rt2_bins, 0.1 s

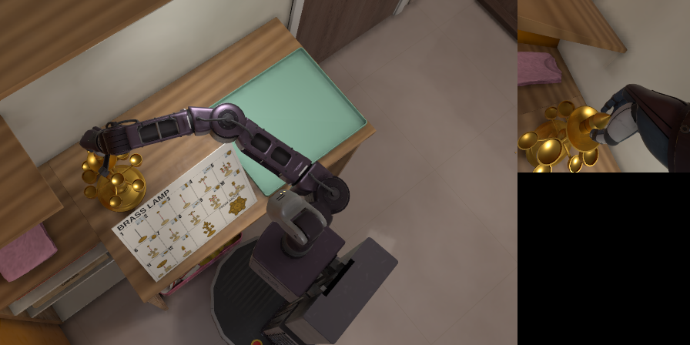R 617 130 338, -1 0 -100, 96 28 -1, 19, tips 12 17 104, 13 61 105, 6 36 62, -8 33 55, -18 33 49. Base. Camera 28 262 1688, 16 -27 -95, -75 -66 6

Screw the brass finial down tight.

0 128 128 128 128 128 166 214 128 130 128 128 126 128 128 128 128 127 129 129 128 128 129 128 128 128
